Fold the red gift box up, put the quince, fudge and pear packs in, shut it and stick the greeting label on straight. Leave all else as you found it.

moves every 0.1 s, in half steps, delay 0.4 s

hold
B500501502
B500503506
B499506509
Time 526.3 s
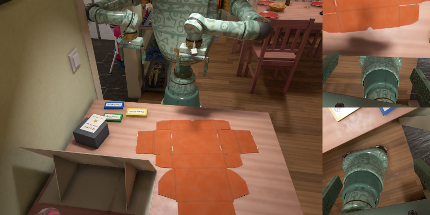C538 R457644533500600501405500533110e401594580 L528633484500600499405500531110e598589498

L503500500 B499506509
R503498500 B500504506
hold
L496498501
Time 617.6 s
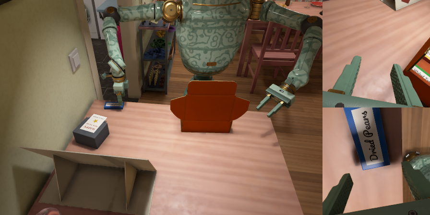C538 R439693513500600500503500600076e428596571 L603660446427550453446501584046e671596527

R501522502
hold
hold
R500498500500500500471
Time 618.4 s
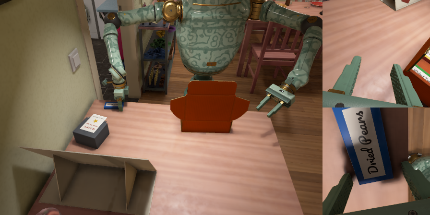C538 R438703513500600500504500600074e429602569 L603660446427550453446501584046e671596527

R500500500500500500497
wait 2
R504458499498498501500
R512422496498494501500
R535422487500482500500
R558452478502472499500
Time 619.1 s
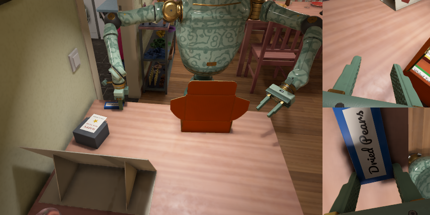C538 R438703513500600500504500600049e429602569 L603660446427550453446501584046e671596527

R572472470500464500500
R578480468500462500500
R581482469500460500500
R581482469500462500500
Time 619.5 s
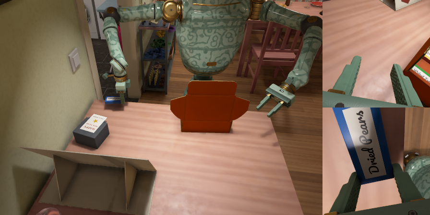C538 R445690510500600500492500600049e428597570 L603660446427550453446501584046e671596527

R579480470500462500500
R578482468500462500500
R580482467500460500500
R581482469500460500500
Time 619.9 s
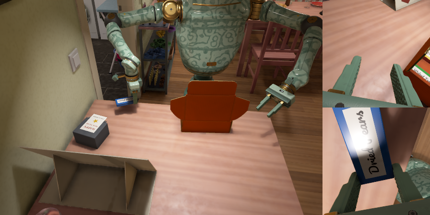C538 R461686504500600500464500593049e430606564 L603660446427550453446501584046e671596527

R579480470500462500500
R579480470500462500500
R579482470500462500500
R582484473500462500500
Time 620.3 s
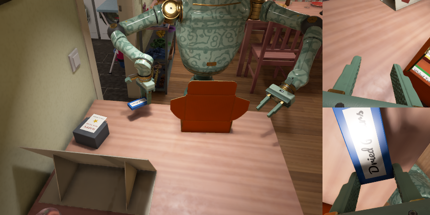C538 R478682497500600500440500580049e435615554 L603660446427550453446501584046e671596527

R586484480500462500500
R592488488500464500500
R598492496500466500500
R605494506500466500500
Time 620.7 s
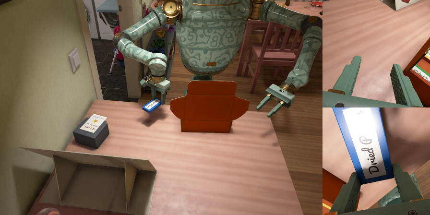C538 R494679490500600500420500560049e444622542 L603660445427550453446501584046e671596527

R611496511500466500500
R614498514500468500500
R613500517500468500500
R610502517499468498500
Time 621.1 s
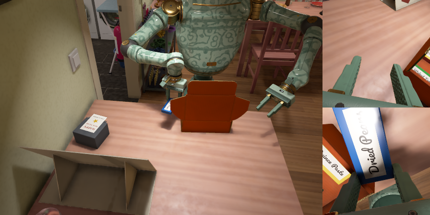C538 R515677489500600500407500537049e456627531 L603660445427550453446501584046e671596527

R597516514499472498500
R576530510500478500500e567532487
R543524506500488500500
hold
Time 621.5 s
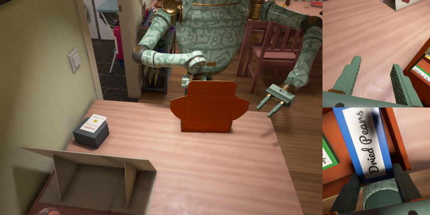C538 R538677492500600500401500514049e472629520 L603660445427550453446501584046e671596527

hold
R498500501499500498500
R500500500
hold
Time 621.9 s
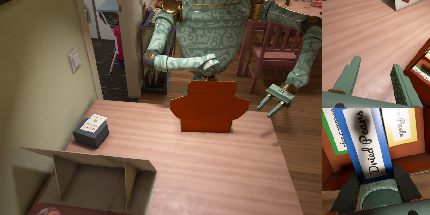C538 R549681493499600500400499504049e481634518 L603660445427550453446501584046e671596527

R498504501
R498540501
R498578501
R498590501
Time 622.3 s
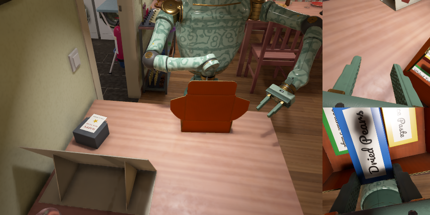C538 R548681493500600500400500504049e481634519 L603660445427550453446501584046e671596527

R498578501
R498558501
R498542501
R500522500
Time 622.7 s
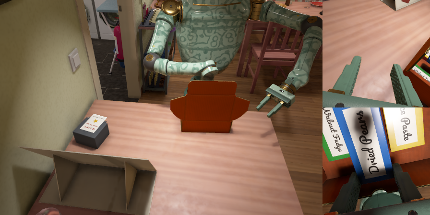C538 R548694493500600500400500504049e482641523 L603660445427550453446501584046e671596527

hold
hold
hold
R500508503 L457502502501500502500
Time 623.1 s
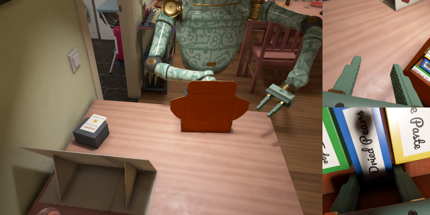C538 R548702493500600500400500504049e483645526 L603660446427550453446501584046e671596527

L419502507
L429502524501506502500
L467500543500512500500
L485498555500524500500
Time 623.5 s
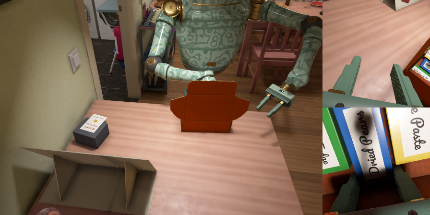C538 R548702493500600499400500504049e483645526 L601660446427550453446501584046e670597527

L475498558500534500500
L459498546501538502500
L450498533501538502500
L444498518501540502500
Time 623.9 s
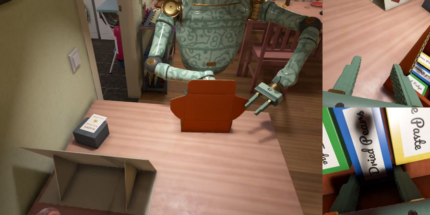C538 R548703493500600499400500504049e483645526 L591661453423550460454501589046e668596526

L440498506500540500500
L438500500500538500500
L440500499500536500500
L447500494500522500500
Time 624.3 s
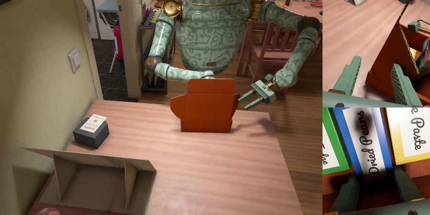C538 R548703493500600500400500504049e483645526 L582660460415550483480500598046e662597522

L456500487500508500460
L473500487500500500460
L489500488500500500460
L499500491
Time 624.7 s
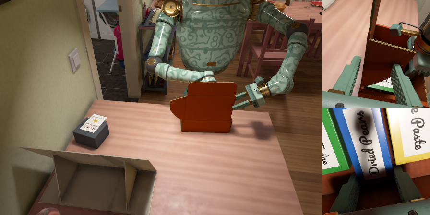C538 R548703493500600500400500504049e483645526 L570660460413550503504500600046e646600516

L497500492
L498500494500498500500
hold
hold
